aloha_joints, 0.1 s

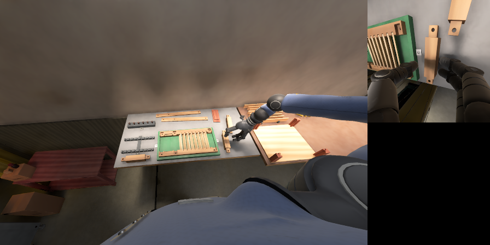R joints 76 88 -105 119 -47 3 -136, 506 -481 86, 12 39 -91, -28 -87 -40, 50, tips 0 -37 176, 15 35 178, -15 35 178. Torso joints 927. Base. Head -15 50. Camera 125 -31 838, 61 -16 -77, -26 -97 -1
[1.322, 1.529, -1.834, 2.070, -0.828, 0.047, -2.379, 0.33, 0.000, -0.037, 0.176, 0.015, 0.035, 0.178, -0.015, 0.035, 0.178, 0.927, 0.000, 0.000, 0.000, -0.264, 0.881]

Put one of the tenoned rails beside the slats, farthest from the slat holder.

[1.435, 1.390, -1.891, 2.131, -1.075, -0.185, -2.171, 0.33, 0.000, -0.038, 0.176, 0.015, 0.035, 0.178, -0.015, 0.035, 0.178, 0.927, 0.000, 0.000, -0.001, -0.263, 0.881]
